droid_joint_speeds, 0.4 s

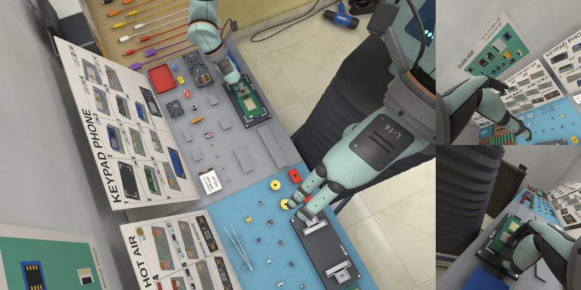R joints 66 85 -125 103 -19 37 60, 243 -355 18, -29 12 -95, 37 93 0, 0, tips 14 30 90, 15 48 92, 5 36 57. L joints 126 38 -87 90 120 -95 108, 471 -29 463, 0 0 -100, -100 0 0, 81, tips 13 10 103, 18 -89 104, 3 -90 105. Torso joints 355. Base. Camera 614 -52 799, -23 -25 -94, -71 70 -1

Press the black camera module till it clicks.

[0.00, 0.00, 0.00, 0.00, 0.00, 0.00, 0.00, 0.95, 0.000, -0.003, 0.000, -0.002, 0.006, 0.000, 0.000, 0.000, 0.006, 0.00, 0.00, 0.00, 0.00, 0.00, 0.00, 0.00, 0.00, 0.000, 0.000, 0.000, 0.000, 0.000, 0.000, 0.000, 0.000, 0.000, 0.000, 0.000, 0.000, 0.000]
